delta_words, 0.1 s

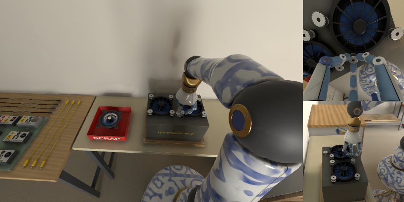R 151 498 399, 0 100 1, 37 1 -93, 19, tips 0 -18 146, 15 9 146, -15 9 146. Base. Camera 711, 0 73 69, 100 0 0

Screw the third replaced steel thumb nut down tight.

R right 0 cw 2 close 15t500509496i487493493m511492494 B500500500
